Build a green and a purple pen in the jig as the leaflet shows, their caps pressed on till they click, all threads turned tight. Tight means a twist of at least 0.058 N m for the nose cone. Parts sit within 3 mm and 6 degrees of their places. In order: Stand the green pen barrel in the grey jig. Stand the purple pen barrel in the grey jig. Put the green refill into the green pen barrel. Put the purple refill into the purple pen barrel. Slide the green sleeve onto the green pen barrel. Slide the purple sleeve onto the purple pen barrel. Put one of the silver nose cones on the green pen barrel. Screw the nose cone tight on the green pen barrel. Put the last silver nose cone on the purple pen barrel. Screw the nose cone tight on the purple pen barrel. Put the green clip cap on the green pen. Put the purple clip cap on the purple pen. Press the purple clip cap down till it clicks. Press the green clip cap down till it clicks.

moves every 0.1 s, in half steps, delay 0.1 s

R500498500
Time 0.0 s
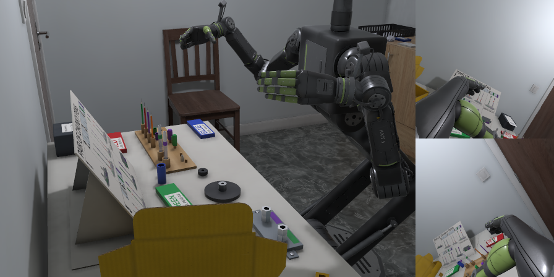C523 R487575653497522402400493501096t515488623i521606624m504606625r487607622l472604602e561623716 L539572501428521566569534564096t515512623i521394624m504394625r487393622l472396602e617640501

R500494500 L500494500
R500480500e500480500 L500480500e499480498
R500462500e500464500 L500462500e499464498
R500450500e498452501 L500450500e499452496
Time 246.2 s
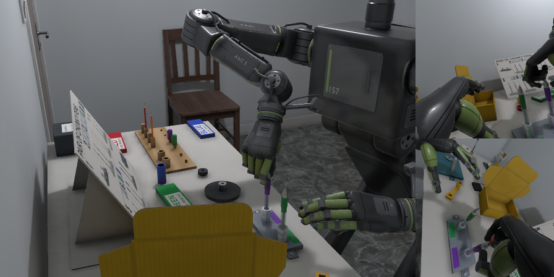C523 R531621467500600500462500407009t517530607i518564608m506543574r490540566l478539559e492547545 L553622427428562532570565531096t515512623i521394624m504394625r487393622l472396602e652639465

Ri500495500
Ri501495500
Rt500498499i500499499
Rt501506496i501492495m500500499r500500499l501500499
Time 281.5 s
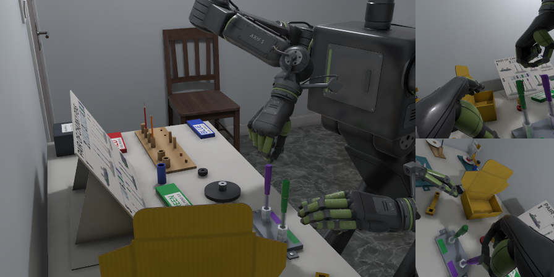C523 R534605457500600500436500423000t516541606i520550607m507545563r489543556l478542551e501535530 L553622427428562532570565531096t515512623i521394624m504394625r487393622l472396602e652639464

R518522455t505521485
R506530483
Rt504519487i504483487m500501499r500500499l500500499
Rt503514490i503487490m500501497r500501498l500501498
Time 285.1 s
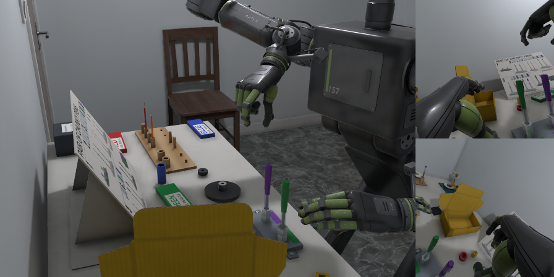C523 R524588471486595472438470428039t515509615i515584616m507543574r490540566l478539560e495530558 L553621426428562532570565531096t515512623i521394624m504394625r487393622l472396602e652638464

L523470459
L533462445
L535462444
L528466454
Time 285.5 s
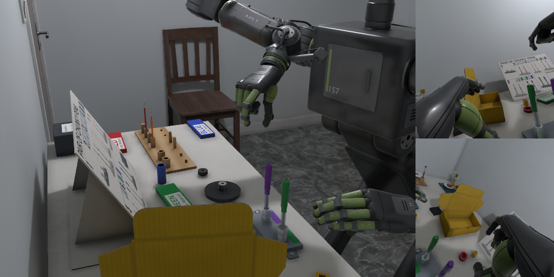C523 R524588471486595472438470428039t515509615i515584616m507543574r490540566l478539560e495530558 L559614416428562532570565531096t515512623i521394624m504394625r487393622l472396602e655636454

L519476470
L510486486
hold
hold
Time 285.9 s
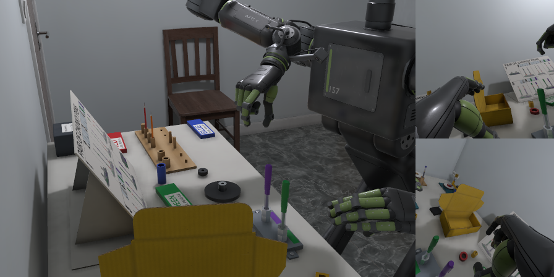C523 R524588471486595472438470428039t515509615i515584616m507543574r490540566l478539560e495530558 L562611411428562532570565531096t515512623i521394624m504394625r487393622l472396602e655634450

hold
hold
L500498504
L498500507
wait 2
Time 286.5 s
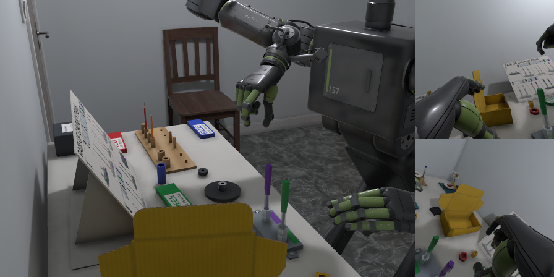C523 R524588471486595472438470428039t515509615i515584616m507543574r490540566l478539560e495530558 L561611412428562532570565531096t515512623i521394624m504394625r487393622l472396602e655635451

hold
hold
hold
hold
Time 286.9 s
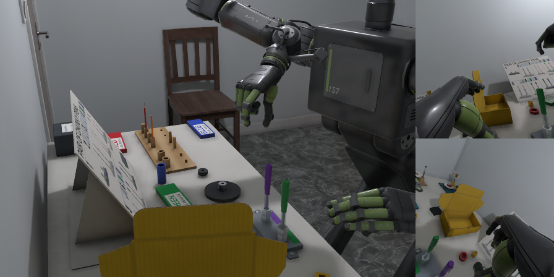C523 R524588471486595472438470428039t515509615i515584616m507543574r490540566l478539560e495530558 L561611412428562532570565531096t515512623i521394624m504394625r487393622l472396602e655635451

hold
hold
hold
hold
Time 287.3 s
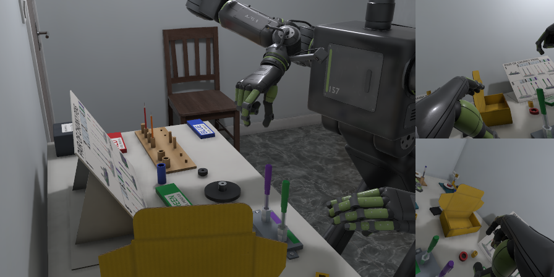C523 R524588471486595472438470428039t515509615i515584616m507543574r490540566l478539560e495530558 L561611412428562532570565531096t515512623i521394624m504394625r487393622l472396602e655635451

done
